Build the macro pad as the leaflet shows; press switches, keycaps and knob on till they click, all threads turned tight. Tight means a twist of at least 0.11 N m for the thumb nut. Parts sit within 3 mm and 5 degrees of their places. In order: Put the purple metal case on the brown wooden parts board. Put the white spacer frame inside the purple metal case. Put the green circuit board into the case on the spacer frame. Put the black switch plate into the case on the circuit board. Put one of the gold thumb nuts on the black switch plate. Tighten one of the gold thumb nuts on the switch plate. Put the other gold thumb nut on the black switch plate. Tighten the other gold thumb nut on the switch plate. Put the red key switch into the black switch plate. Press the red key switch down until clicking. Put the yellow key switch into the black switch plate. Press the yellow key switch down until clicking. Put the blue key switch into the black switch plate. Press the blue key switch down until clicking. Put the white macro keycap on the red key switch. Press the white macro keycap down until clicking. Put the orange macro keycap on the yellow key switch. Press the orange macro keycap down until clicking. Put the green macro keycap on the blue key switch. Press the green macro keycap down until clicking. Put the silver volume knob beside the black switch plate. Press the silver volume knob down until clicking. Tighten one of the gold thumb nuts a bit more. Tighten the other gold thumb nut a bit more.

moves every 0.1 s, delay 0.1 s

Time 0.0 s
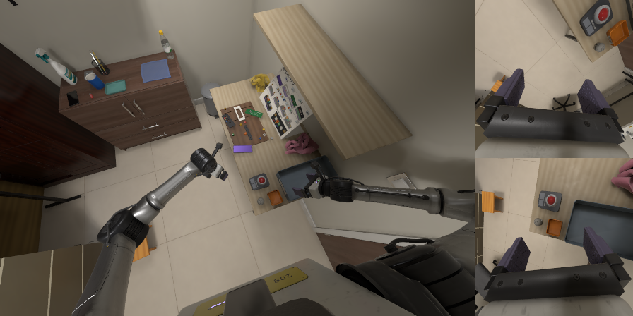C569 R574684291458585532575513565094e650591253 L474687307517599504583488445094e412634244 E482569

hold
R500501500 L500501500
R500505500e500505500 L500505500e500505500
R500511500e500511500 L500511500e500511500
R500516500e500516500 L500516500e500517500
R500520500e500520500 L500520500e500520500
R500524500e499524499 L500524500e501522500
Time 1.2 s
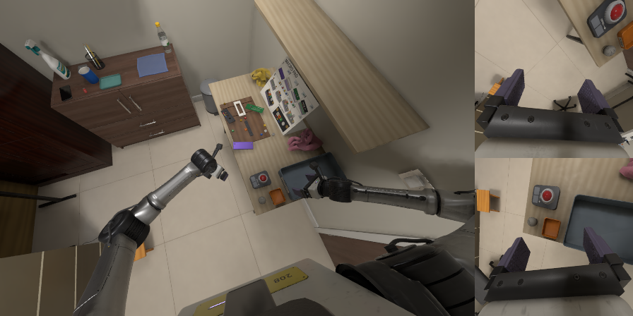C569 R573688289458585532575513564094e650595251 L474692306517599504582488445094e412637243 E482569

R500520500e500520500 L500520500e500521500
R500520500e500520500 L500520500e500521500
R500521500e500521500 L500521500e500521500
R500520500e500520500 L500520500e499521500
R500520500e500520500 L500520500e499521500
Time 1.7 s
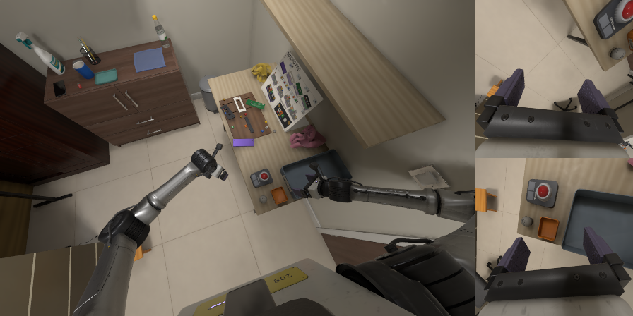C569 R577692285458585532575513565094e653599247 L477695301517599504583488445094e416640237 E482569

R500521500e500521500 L500521500e500521500
R500521500e500521500 L500521500e500521500
R500521500e500521500 L500522500e500521500
R500520500e500521500 L500521500e500521500
R500520500e500520501 L500520500e500520500
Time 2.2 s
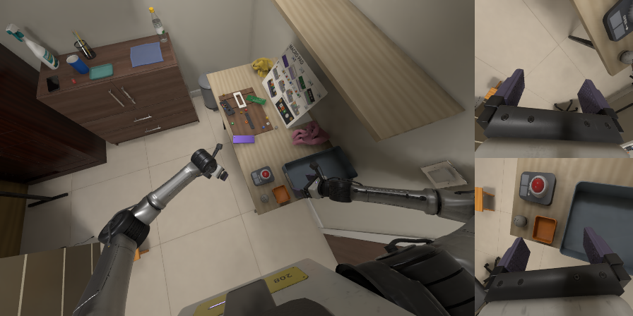C569 R576688287458585532575513564094e653595248 L477691303517599504582488445094e415637241 E482569

R500520500e500520501 L500520500e500520500
R500520500e500521500 L500520500e500520500
R500519500e500520500 L500519500e499520500
R500517500e501517501 L500516500e498520500
R500511500e501512502 L500511500e498516501
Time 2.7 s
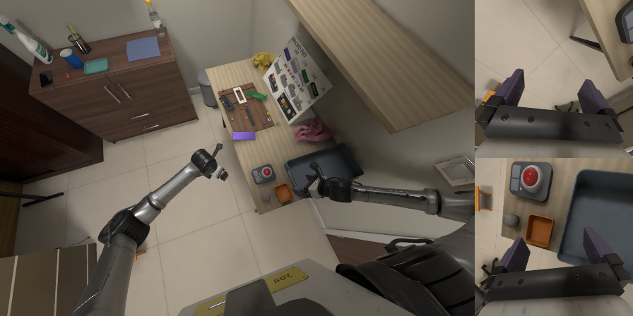C568 R575686296457585531574513566094e652593259 L475689311517599504583488446094e415635247 E482569

R500506500 L500505500
hold
R500501500
L500502500
hold
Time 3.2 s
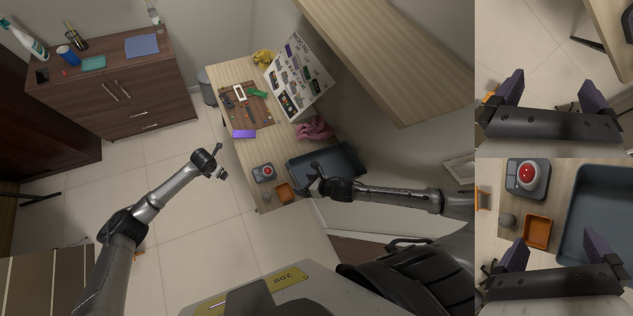C568 R574685291457585531574513566094e652592255 L474688306516599504583488446094e413634242 E482569

hold
hold
R499499501501500501500 L500500500
R496498503502500502500
R493497504502500503500e499502502
R490495506503499504500e500501502
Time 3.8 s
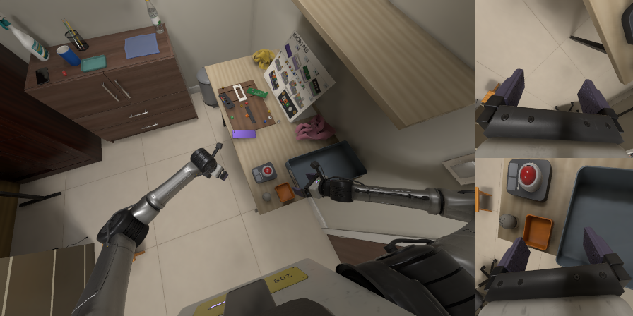C568 R574684292456584532574513566094e652592254 L474688306517599504583488446094e414634242 E482569

R488492507505499506500e499501503
R486491507505499507500e499502502
R483489507505498508500e498503503
R480488506506497509500e498504503
R478486506506496510500e498505502
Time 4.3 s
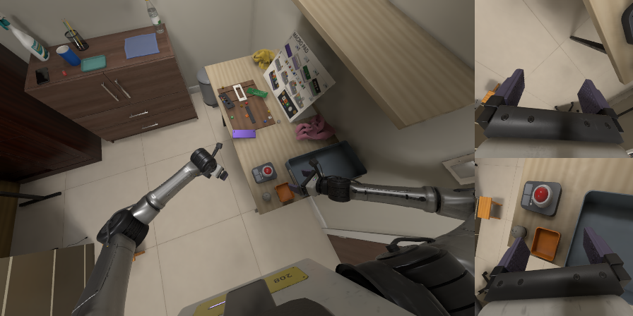C568 R567680295446576537571516569094e651593256 L474688306516599504583488446094e413634242 E482569

R477485504505495511500e497505503
R476484502505493511500e497505504
R475483499504492511500e497505505
R474483496503491511500e497505505
R475484494503489510500e496505505
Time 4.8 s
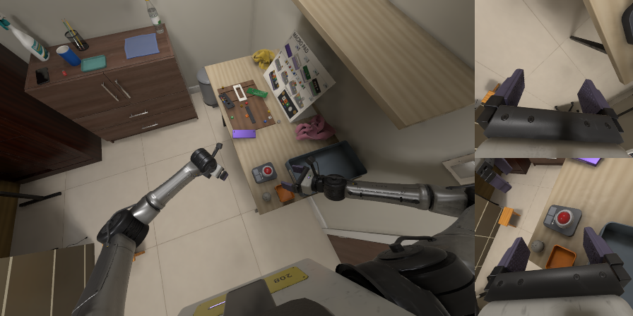C568 R554672297429560537559522578094e649596258 L474688305516599504583488446094e414635242 E482569

R476486491502488509500e496505506
R477488488501487507500
R479490487500486505500
R481492486500486503500e495505508
R484495486500487500500e495504509
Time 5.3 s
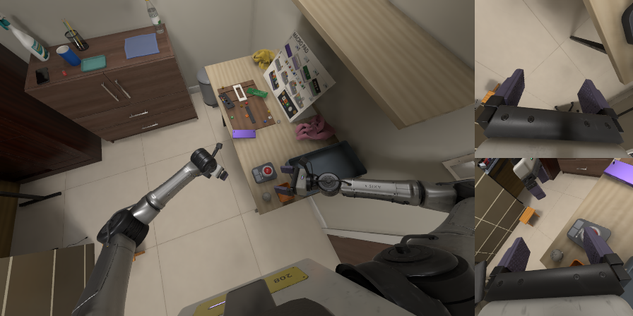C568 R541664291414547520536527589094e647599261 L474688305516599504583488446094e414634242 E482569

R487498486500487498500
R490501487500488496500e495504508
R493504490501489494500e495503509
R496506494502491492500e495502509
R498506497503492491500e495502508
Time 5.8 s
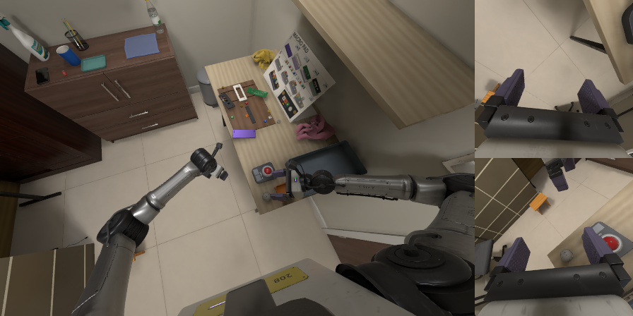C568 R535664284414552501516526595094e644601266 L474688306516599504583488446094e414634242 E482569

R499507500503494490500e495501509
R500508503504496490500e495501509
R501507506505498491500e495501508
R502506508505499491500e497500507
R502505509505500492500e496500507
